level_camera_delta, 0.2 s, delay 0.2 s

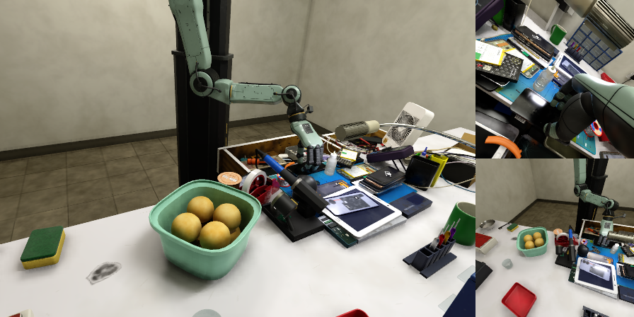R 296 486 908, 0 100 0, 49 0 -87, 44, tips 18 23 149, 27 84 150, 5 88 151, -16 80 146. Camera 516, 3 47 88, 100 -7 0

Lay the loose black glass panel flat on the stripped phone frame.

R500499500500500500517t501493500i500513499m500508500r500516500
